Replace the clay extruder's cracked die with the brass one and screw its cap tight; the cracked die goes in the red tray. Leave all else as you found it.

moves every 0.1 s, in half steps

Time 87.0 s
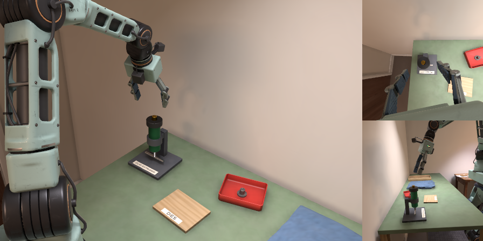C531 R479640519511591540593505464090e432543419

R499496498503500498500
hold
hold
hold
hold
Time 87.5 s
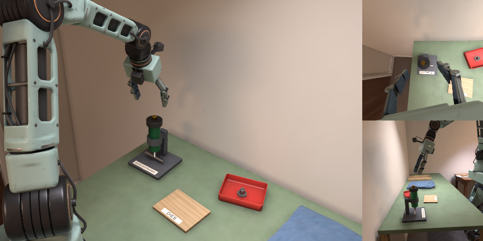C531 R479639519512590542593504464090e432542418

hold
hold
hold
hold
hold
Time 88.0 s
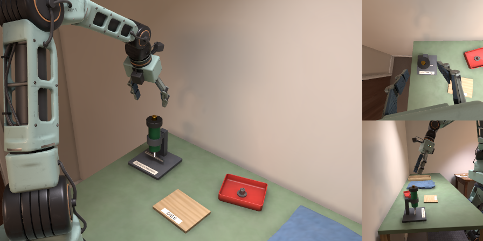C531 R479639519512590542593504464090e432543418

done
